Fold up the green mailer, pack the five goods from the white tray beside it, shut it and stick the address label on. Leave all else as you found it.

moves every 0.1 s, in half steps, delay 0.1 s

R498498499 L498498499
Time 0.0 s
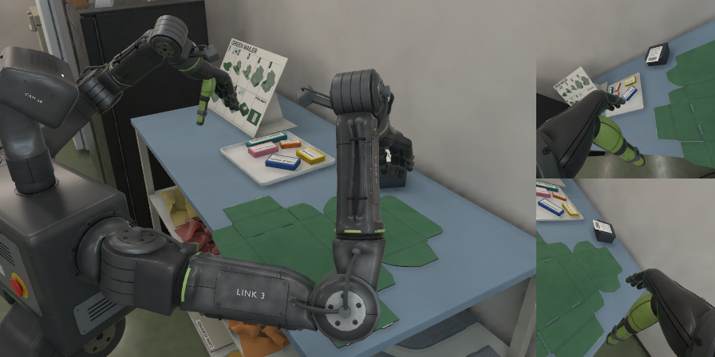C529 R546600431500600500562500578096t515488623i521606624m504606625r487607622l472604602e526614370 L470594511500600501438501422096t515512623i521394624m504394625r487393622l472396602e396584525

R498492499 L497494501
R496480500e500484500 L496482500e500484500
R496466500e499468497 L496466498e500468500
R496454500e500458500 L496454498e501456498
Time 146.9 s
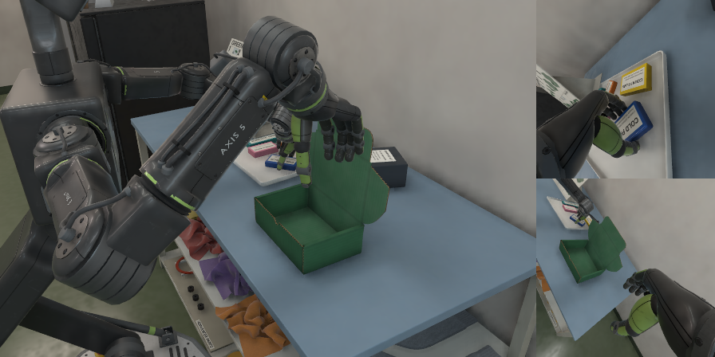C529 R520575403507600502554495584068t515505625i521588625m504588625r488588622l472590609e455576353 L511660577472595513461501408056t515490625i521419625m504419625r488419622l473410609e445595578

L499444502t501480497i500510499e500464508
L497434501t501480497i500513499m500508499r500503500
L497454501
Lt500480497
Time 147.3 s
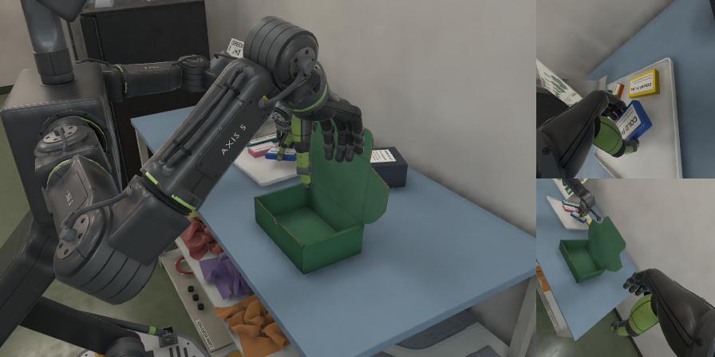C529 R520575403507600502554495584068t515505625i521588625m504588625r488588622l472590609e455576353 L511649577472595513461501408053t516487624i521419625m504419625r488421621l473410609e445588579

Lr500502500
hold
L497492497500502500500
L492458479500512500500
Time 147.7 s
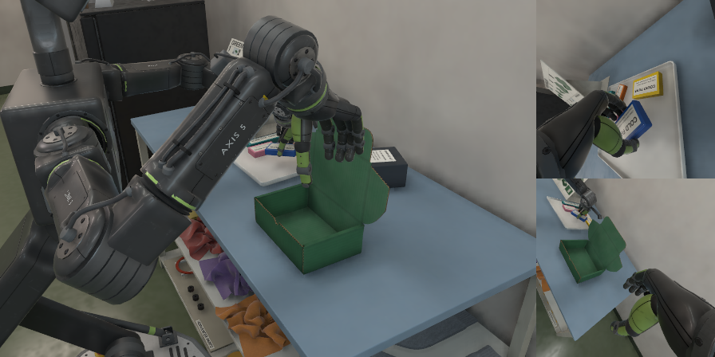C529 R520575403507600502554495584068t515505625i521588625m504588625r488588622l472590609e455576353 L511649577472595513461501408053t516487624i521420625m504419625r488421622l473410609e445588579

L487422460498524499500
L486404452498530499500
L484404451500530500500
L485406449500530500500e497448501
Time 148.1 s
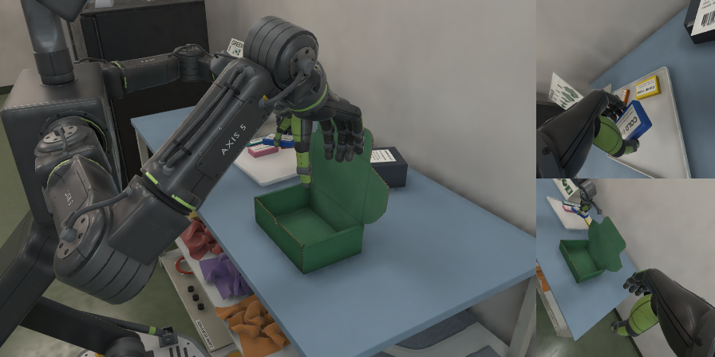C529 R520575403507600502554495584068t515505625i521588625m504588625r488588622l472590609e455576353 L508633569475595517445501417053t516487624i521420625m504419625r487421622l473410609e442580582

L486406450499530502500e493442502
L486404452499530502500e495430494
L484404451500530500500e490420493
L484404451498530499500e489422488
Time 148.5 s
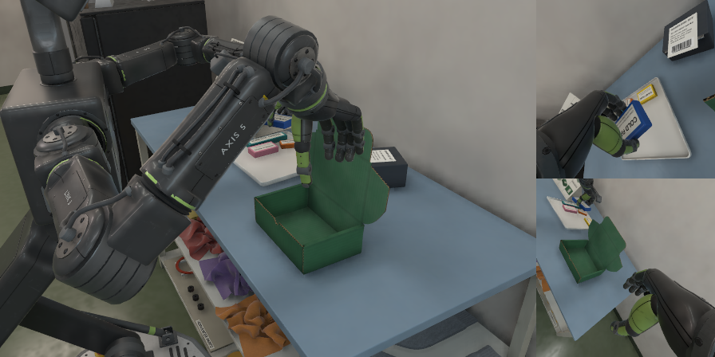C529 R520575403507600502554495584068t515505625i521588625m504588625r488588622l472590609e455576353 L506613558479595523428501431053t516487624i521420625m504419625r487421622l473410609e441565582

L485406449498530499500e489436488
L485408449500532500500e494452486
L485412447500532500500e491446482
L488432444499534502500e489446482
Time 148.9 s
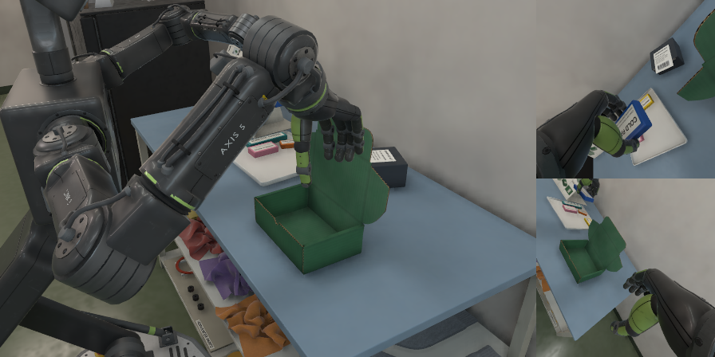C529 R520575403507600502554495584068t515505625i521588625m504588625r488588622l472590609e455576353 L503596548485595526415501447053t516487624i521420625m504419625r487422622l473410609e439556580

L489454442498536499500e493462483
L491476443498536499500
L493488443498536499500
L493496441500538500500
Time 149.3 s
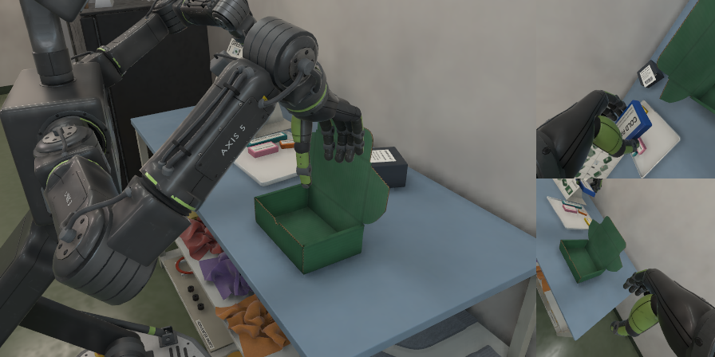C529 R520575403507600502554495584068t515505625i521588625m504588625r488588622l472590609e455576353 L502585536492595529404501471053t516487624i521420625m504419625r487422622l473410609e438548577

L493498441500538500500
L493498441498538499500
L493496441498536499500
L493498443500536500500
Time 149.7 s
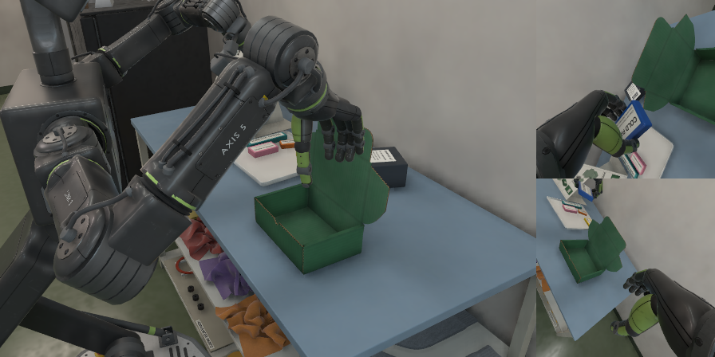C529 R520575403507600502554495584068t515505625i521588625m504588625r488588622l472590609e455576353 L502585523500595531400500499053t516487624i521420625m504419625r487422622l473410609e440548575

L495502444500536500500
L499510443498538499500
L505520445498538499500
L514540448498536499500
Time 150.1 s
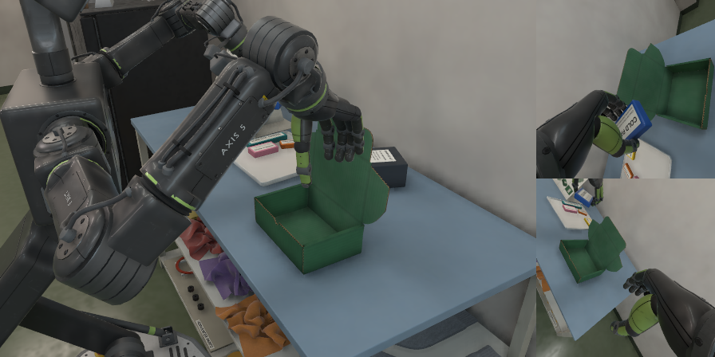C529 R520575403507600502554495584068t515505625i521588625m504588625r488588622l472590609e455576353 L502586510508595530404500526053t516487624i521420625m504419625r487422622l473410609e443550572

L522560448498536499500
L528574450498536499500
L532580451500534500500
L532582451500534500500
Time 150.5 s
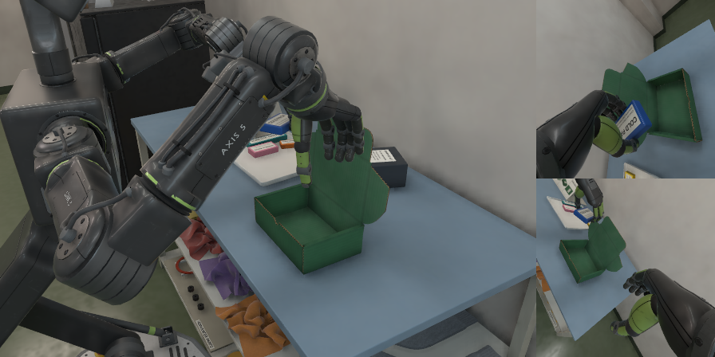C529 R520575403507600502554495584068t515505625i521588625m504588625r488588622l472590609e455576353 L507598498516595526414500552053t516487624i521420625m504419625r487422622l473410609e449559569

L532584451498534499500
L531584453499536497500e525558472
L533584454499536497500t499480497i499513498m501508498r501502500e522554469
L534582452499534497500e523556461
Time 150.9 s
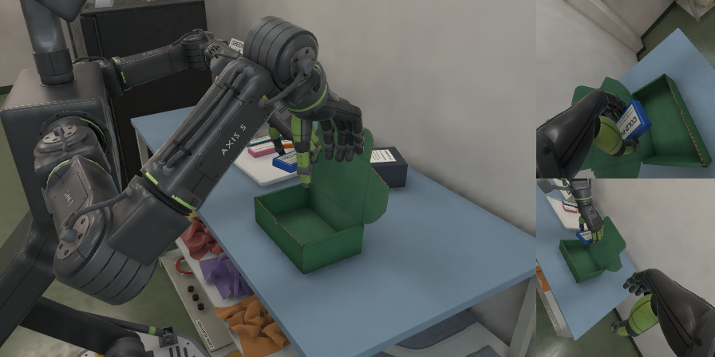C529 R520575403507600502554495584068t515505625i521588625m504588625r488588622l472590609e455576353 L516619486522595521433499574053t516487624i521420625m504419625r488422622l473410609e456574562

L531580453498534499500e521554460
L527564462498528499500
L518546476499520497500
L508522488499510497500
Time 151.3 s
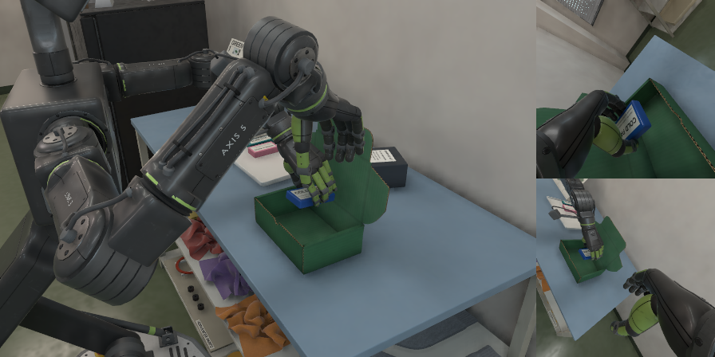C529 R520575403507600502554495584068t515505625i521588625m504588625r488588622l472590609e455576353 L523635477526595515451500587053t515487624i521420625m505419625r488423622l473410609e460584555

hold
hold
hold
hold
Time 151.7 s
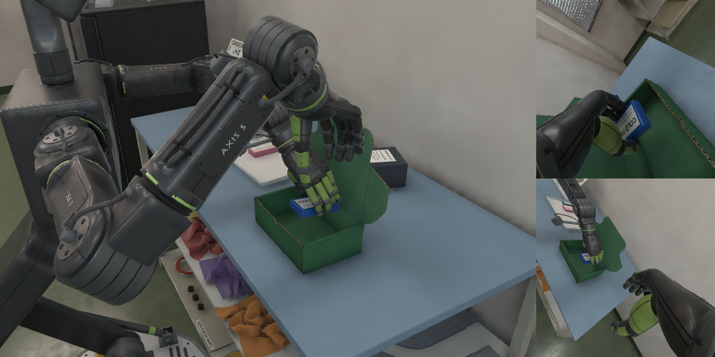C529 R520575403507600502554495584068t515505625i521588625m504588625r488588622l472590609e455576353 L524637476527595514454500589053t515487624i521420625m505419625r488423622l473410609e460585554

Lt501479497
L499522502
L499564502
L497586501500502500500
L497572501
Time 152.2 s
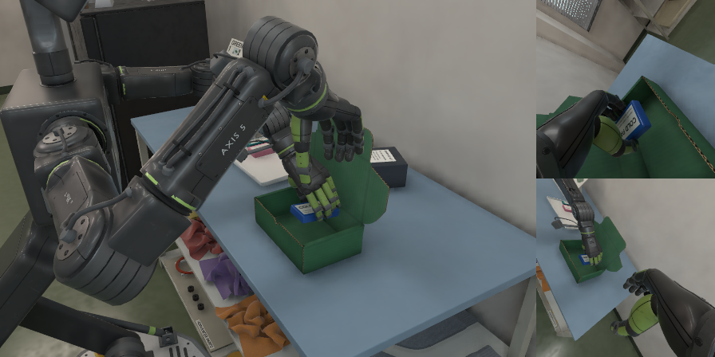C529 R520575403507600502554495584068t515505625i521588625m504588625r488588622l472590609e455576353 L524646476527595514454500589053t515487624i521420625m505419625r488423622l473410609e459592553

L497552501
L496540501e498518493
L497530501
L497522501
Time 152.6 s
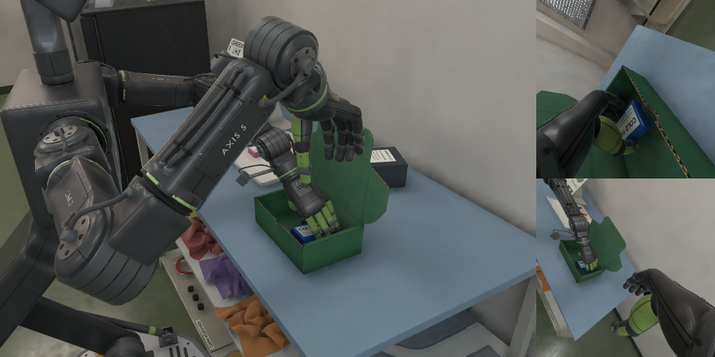C529 R520575403507600502554495584068t515505625i521588625m504588625r488588622l472590609e455576353 L524658476527595514454500589053t515487624i521420625m505419625r488423622l473410609e459597552

L497514501t501489499i500506499m500504499r500501500
Lt499500500i500499500m500499500r500500501
Lt499502500i500498500m500497500r500497501l500498499
Lt500504500i500496500m500496500r500495500l500496498
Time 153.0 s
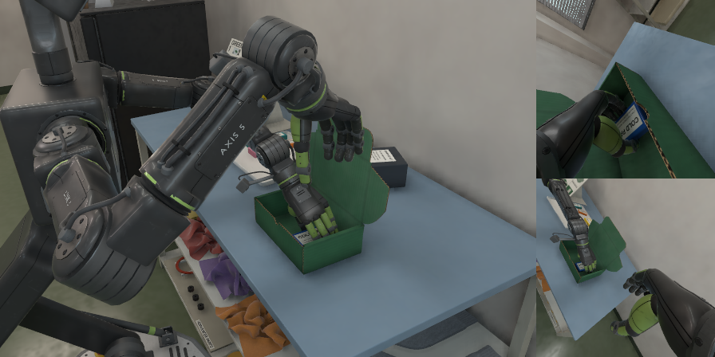C529 R520575403507600502554495584068t515505625i521588625m504588625r488588622l472590609e455576353 L524660476528595513455501589055t515489624i521419625m505419625r488423621l473410609e459598552

Lt500506500i500493500m500493500r500491500l500494498
Lm500495500r500490500l499496499
Lt500503500i500497500l499500500
Lr499497500l500503501
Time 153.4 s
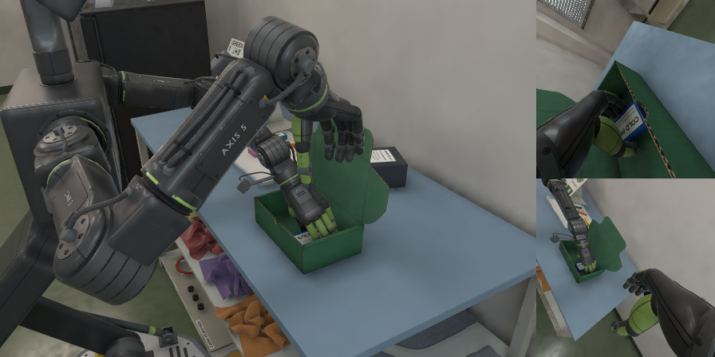C529 R520575403507600502554495584068t515505625i521588625m504588625r488588622l472590609e455576353 L524661476527595514454500589066t515494625i521413625m505413625r488414622l473407608e459598552

Lt500499500l500503501
Lr500501500
L497474501
L497432501r500501500
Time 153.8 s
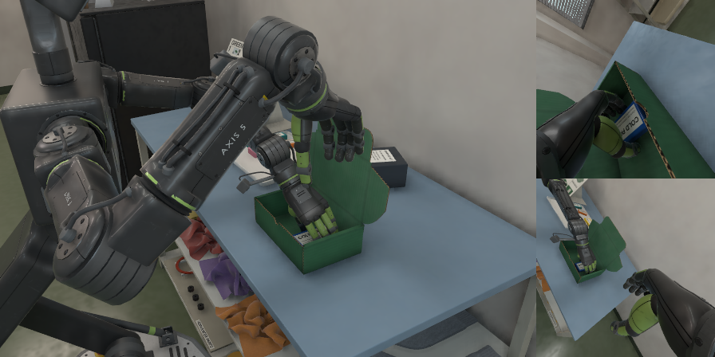C529 R520575403507600502554495584068t515505625i521588625m504588625r488588622l472590609e455576353 L524660476527595514454500589067t515494625i521412625m505412625r488411622l473410609e459598552

L496402507t500498500i500502500m499501500r500504500l500503500
L493396515t501492500i500505500m500502500e499440523
L482416536499500502500t500498500i500502500m500501500e490450539
L467446565499498504500t500490500i500506500m500504500e476466562
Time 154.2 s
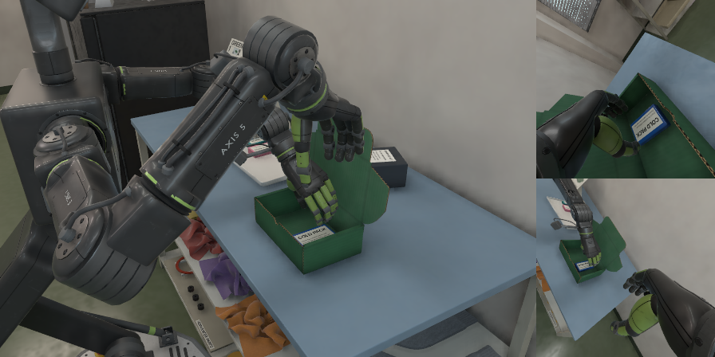C529 R520575403507600502554495584068t515505625i521588625m504588625r488588622l472590609e455575352 L523639479527595513454501589060t515489625i521416625m504413625r488415622l473413609e458586558

L458472587t500501500i501500500m500502500
L454484594499500504500
L453490596499500504500i500498500
L453494596499498504500
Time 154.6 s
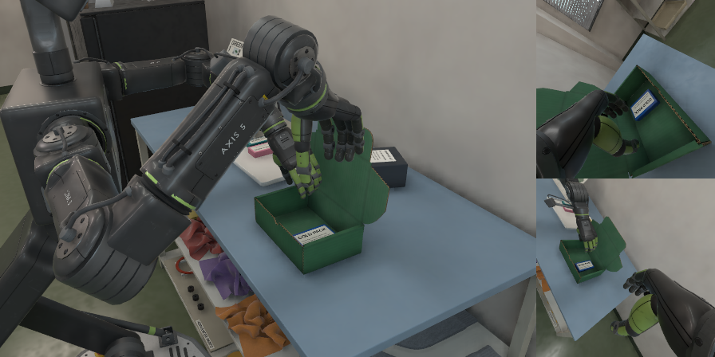C529 R520575403507600502554495584068t515505625i521588625m504588625r488588622l472590609e455576353 L514635496525596513454501589058t515489625i522416625m504416625r488415622l473413609e451584572

L452494594499498504500e435492574
L452492594498500506500
L453492596
L455492597499498504500
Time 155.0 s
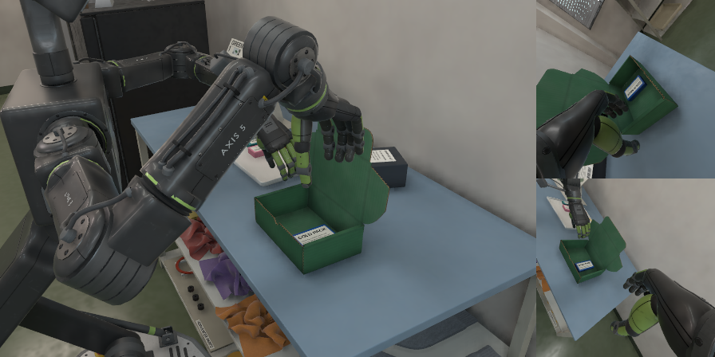C529 R520575403507600502554495584068t515505625i521588625m504588625r488588622l472590609e455576353 L503634518523597511453501588059t515490625i521416625m504416625r488415622l473413609e432583591

L461498599499498504500
L469504599499498504500e426498542
L480510603499498504500
L490514604499500504500
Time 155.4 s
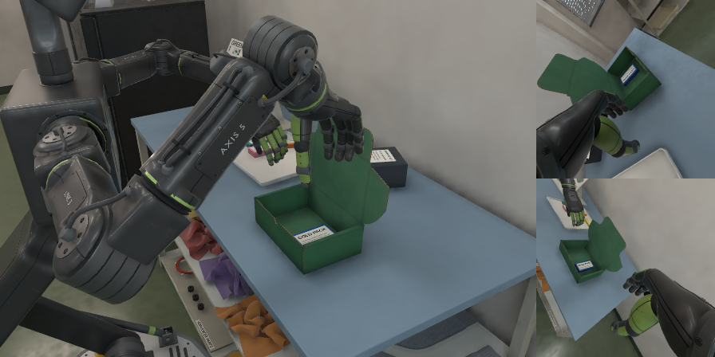C529 R520575403507600502554495584068t515505625i521588625m504588625r488588622l472590609e455576353 L496634537521597511452501588059t515490625i521416625m504416625r488415622l473413609e420583599

L494518605498500506500
L494518605
L495518603499498504500
L495518603
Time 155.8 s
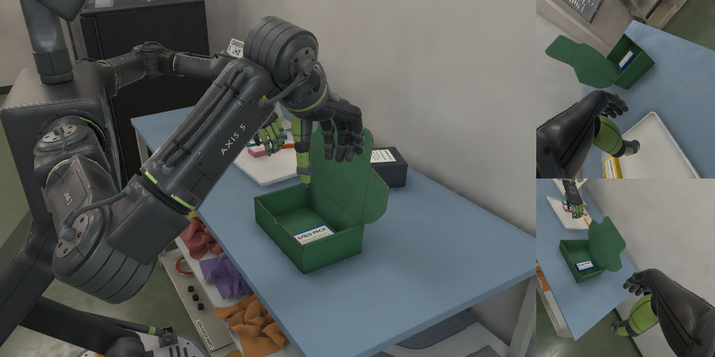C529 R520575403507600502554495584068t515505625i521588625m504588625r488588622l472590609e455576353 L495639562517598509452500588059t515490625i521416625m504416625r488415622l473413609e407587604

L495518603499498502500e482506505
L495520603499498504500e489504503
L497518604e496502501
L495520603499500504500
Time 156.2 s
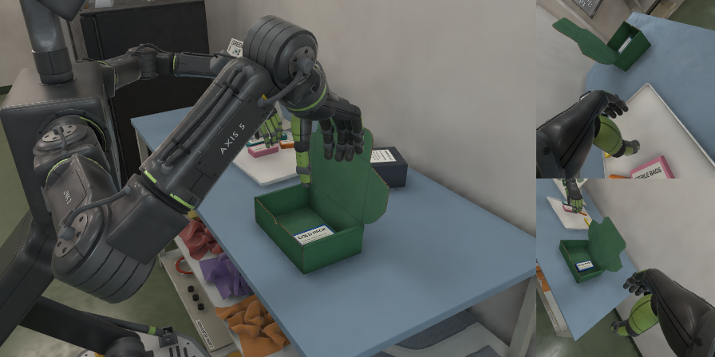C529 R520575403507600502554495584068t515505625i521588625m504588625r488588622l472590609e455576353 L494643584515599508451501587059t515490625i521416625m504416625r488415622l473413609e404588604

L495516591
L495514570499500502500
L497506543
L498502518
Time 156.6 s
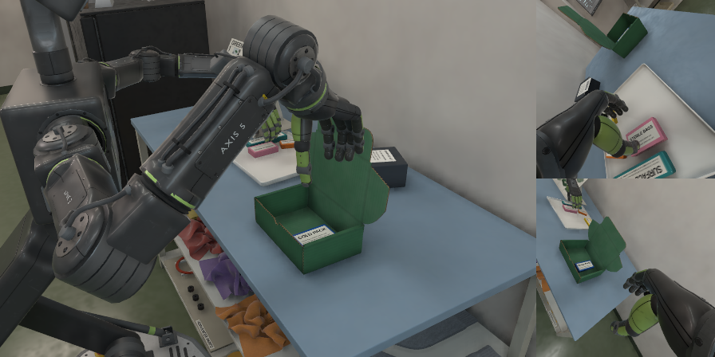C529 R520575403507600502554495584068t515505625i521588625m504588625r488588622l472590609e455576353 L493646599514599506451501587059t515490625i521416625m504416625r488415622l473413609e406590603

L499498504
hold
hold
L512512483496500499500t500512500i500488500m500488500r500488500l500491498
L523524465493502496500t500521499i500481500m500479500r500479500l499483494
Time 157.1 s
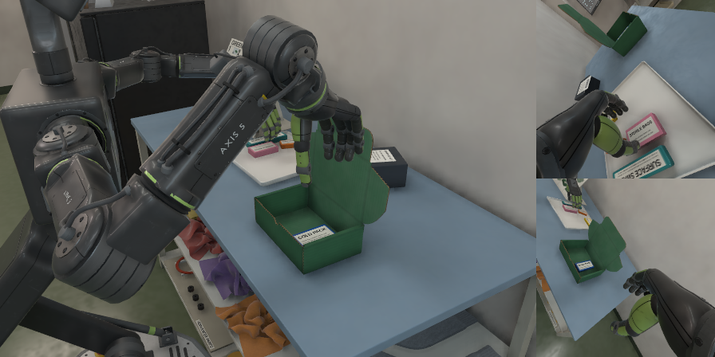C529 R520575403507600502554495584068t515505625i521588625m504588625r488588622l472590609e455576353 L493646600514599507451501587060t515490625i521416625m504415625r488415622l473413609e407591603

L528532456493504496500t500520498m500480500
L527528460493502496500r500489499l500492496
L516516476i500496499
Ll500498499
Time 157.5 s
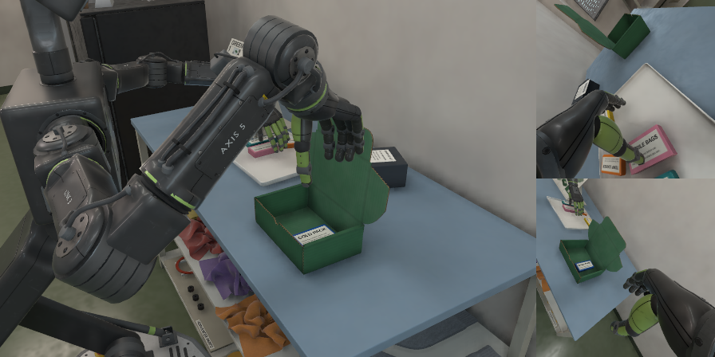C529 R520575403507600502554495584068t515505625i521588625m504588625r488588622l472590609e455576353 L500653591516599501453507588096t515512623i521397625m504394626r488394622l472397603e412595601

hold
hold
hold
L498500499
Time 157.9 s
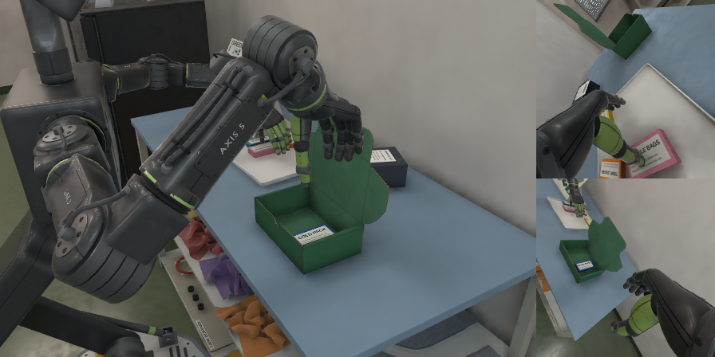C529 R520575403507600502554495584068t515505625i521588625m504588625r488588622l472590609e455576353 L500653591517599501452507588096t515512623i521395625m504394625r488393622l472396602e412595601

L498504499
L498508499
L497510501
L498510499
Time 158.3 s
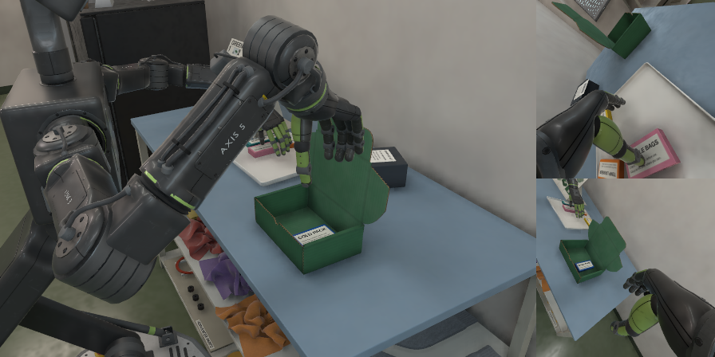C529 R520575403507600502554495584068t515505625i521588625m504588625r488588622l472590609e455576353 L500655591517599501452507588096t515512623i521395625m504394625r488393622l472396602e412596601

L498510499
L498510499
L497498501
hold
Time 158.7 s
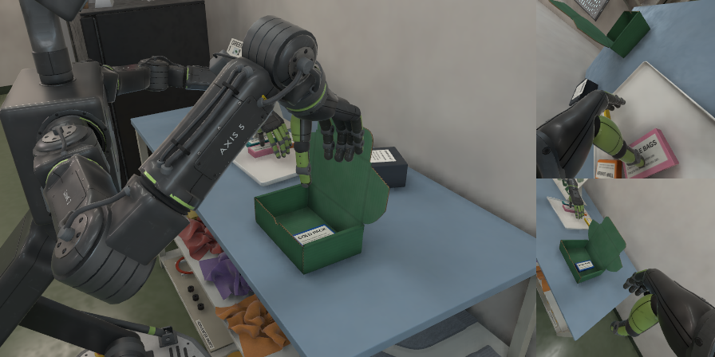C529 R520575403507600502554495584068t515505625i521588625m504588625r488588622l472590609e455576353 L500656591517599501452507588096t515514622i521395625m504394625r488393622l472396602e412596601

Lt501498501
Lt500499501
L498498499
hold
hold
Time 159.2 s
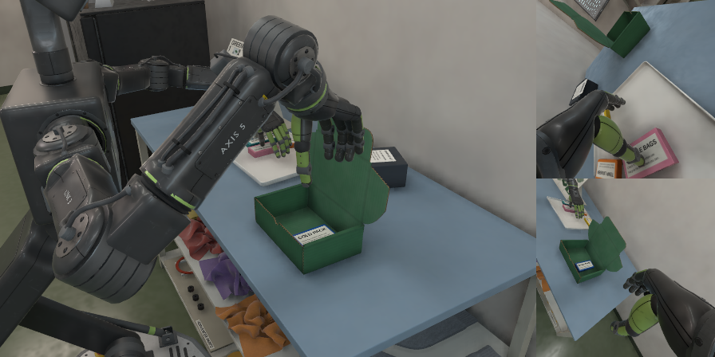C529 R520575403507600502554495584068t515505625i521588625m504588625r488588622l472590609e455576353 L500655591517599501452507588096t515512623i521395625m504394625r488393622l472396602e412596601

L498504499
L499506497
L503506490
L507504483
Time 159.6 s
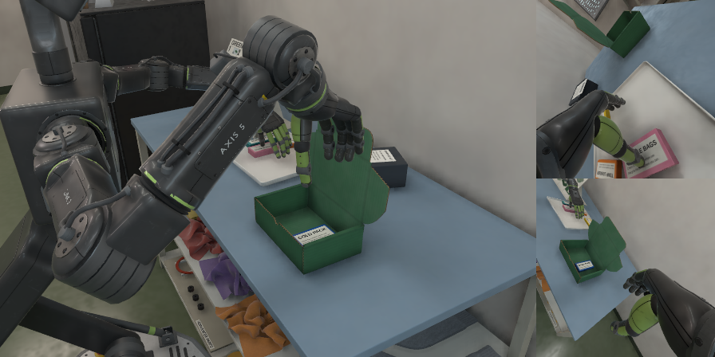C529 R520575403507600502554495584068t515505625i521588625m504588625r488588622l472590609e455576353 L500656590516599502452506588096t514515622i521395625m504394625r488393622l472396602e412596600

L509502478t501496501
L508496480
L504482489t502494502
L497472501t501483504i500509501m500508500r500508500l500506503
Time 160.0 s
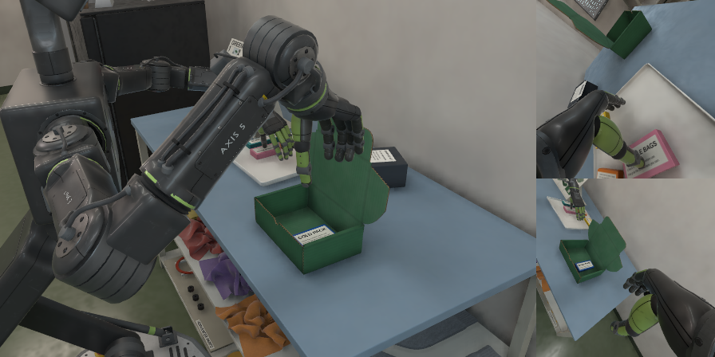C529 R520575403507600502554495584068t515505625i521588625m504588625r488588622l472590609e455576353 L502655586516599501452507588096t515512623i521395625m504394625r488393622l472396602e413596600

L485478522502500501500t500482502i500512501m500512500r500512500l500509505
L471494539506500502500i500513501m500511500r500512500
L467500544505500504500t500492499i500510500m500512500r500512500l500506503
L470502543505502504500t500502500i500500499m500501500r500506500l500506502
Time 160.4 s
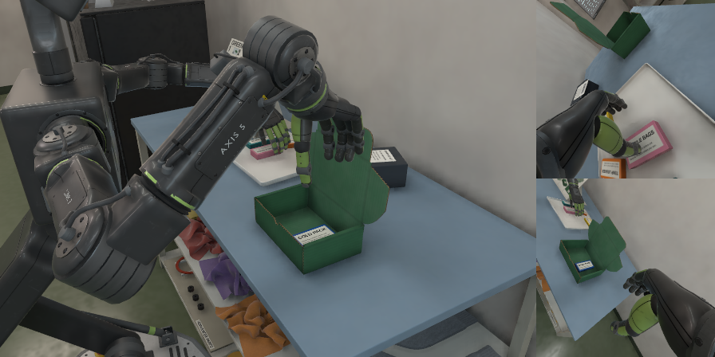C529 R520575403507600502554495584068t515505625i521588625m504588625r488588622l472590609e455576353 L498652592515599504452504588073t515495625i521408626m504405625r488405622l472404607e411595601

L477500535t500494500i500504500m500504500r500506500l501507502
L484500524504500501500t500499500i500502500m500504500l500504501
Lt500492499m500503499l500502501
Lt500487499i500506500m500504500
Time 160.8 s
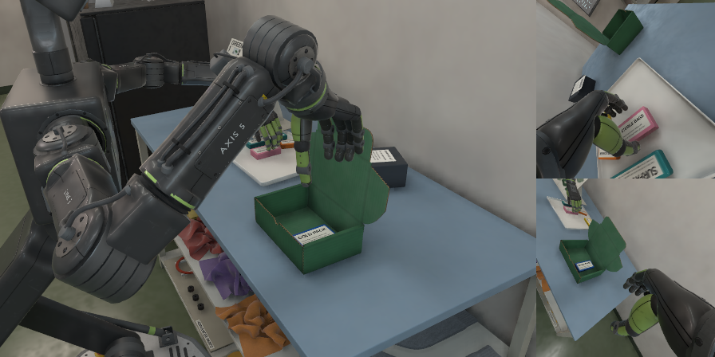C529 R520575403507600502554495584068t515505625i521588625m504588625r488588622l472590609e455576353 L494653599514599507453501588064t515491625i521413626m504411626r488413622l472411609e408594602

L498498499t500501500i500499500m500501500
Lt500506500i500500499m500502500
L498502499i500498500
L498516499e503498499
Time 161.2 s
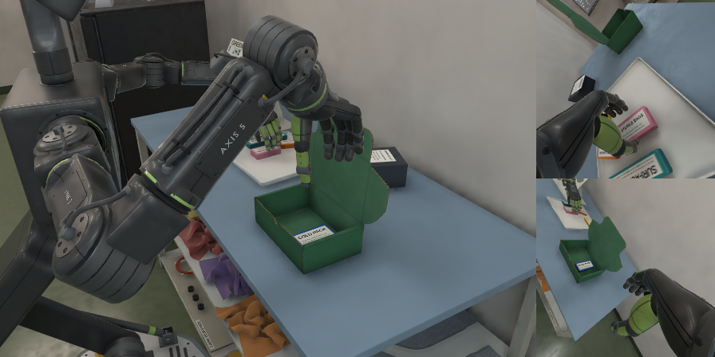C529 R520575403507600502554495584068t515505625i521588625m504588625r488588622l472590609e455576353 L494653599514599507453501588063t515491624i521414625m504413625r488413622l472411609e408594602

L499528497502500501500
L499532497
L497530497
hold
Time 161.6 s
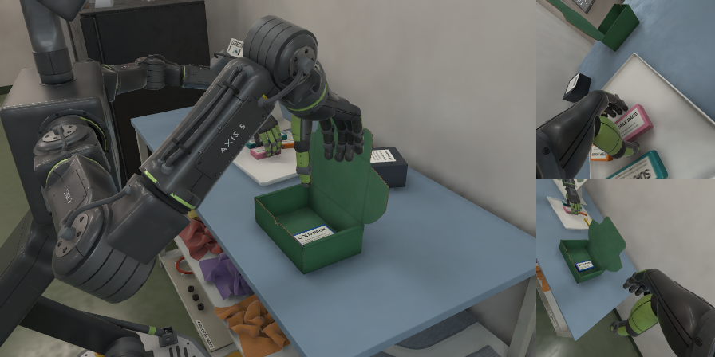C529 R520575403507600502554495584068t515505625i521588625m504588625r488588622l472590609e455576353 L494660598513599507453500588064t515493624i521414626m504414625r488413622l472411609e409596602

L498502499
Lt500497500i500501499m500502500r500502500
Lt500495500i500504500m500505500r500505500l500503500
Lt500495500
Lt500495500i500506500m500505500r500505500l500503500
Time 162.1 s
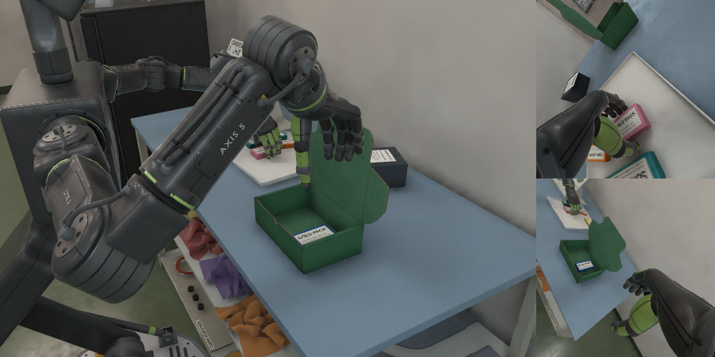C529 R520575403507600502554495584068t515505625i521588625m504588625r488588622l472590609e455576353 L494660598513599507453500588060t515491624i521414625m504416625r488415622l473412610e409596602

Lt500496500i500505500m500505500r500505500l500503500
Lt500496500i500505500m500505500r500505500l500504500
Lt500496500i500505500m500505500r500505500
Lt500496500m500501500r500505500l500503500
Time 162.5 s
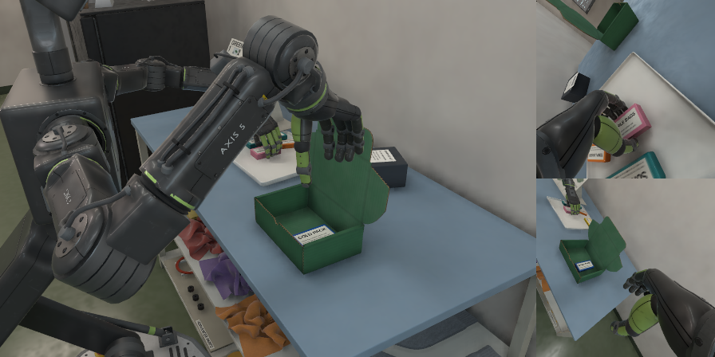C529 R520575403507600502554495584068t515505625i521588625m504588625r488588622l472590609e455576353 L494660598513599507453500588050t515485624i521419625m504422625r488422622l473418610e409596602

Lt500501500i500505500m500499500r500505500l500503500
Li500505500r499500500l500503500
Lr500499500l500503500
Li501505500l500503500
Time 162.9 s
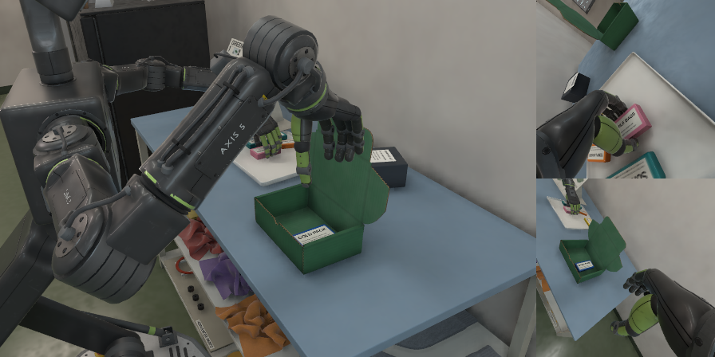C529 R520575403507600502554495584068t515505625i521588625m504588625r488588622l472590609e455576353 L494660598513599507453500588049t516487625i520423625m504422625r487425622l473421610e409596602

Lt500494500i500502500m500501500r500501500l500504500
L497488501t500486498i500506499m500503499
L497470501t501479496i500509498m500505499r500503499
L500448500t501480496i500511498m500505499r500503499
